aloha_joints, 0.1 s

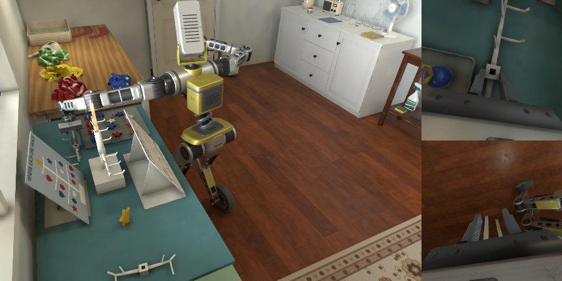R joints 79 75 -68 117 94 -107 -34, 351 -345 170, -9 -5 -99, -97 25 7, 45. L joints 81 76 -106 67 -97 99 -24, 278 608 29, -55 15 -82, 26 97 0, 29. Torso joints 297. Base. Camera -1203 947 1026, 61 -54 -58, -65 -76 2
[1.419, 1.332, -1.853, 1.164, -1.684, 1.720, -0.420, 0.27, 1.383, 1.313, -1.193, 2.037, 1.635, -1.867, -0.594, 0.41, 0.297, 0.000, 0.000, 0.000]

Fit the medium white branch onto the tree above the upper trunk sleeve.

[1.438, 1.345, -1.843, 1.180, -1.695, 1.747, -0.421, 0.17, 1.383, 1.313, -1.193, 2.037, 1.635, -1.867, -0.594, 0.41, 0.297, 0.000, 0.000, 0.000]
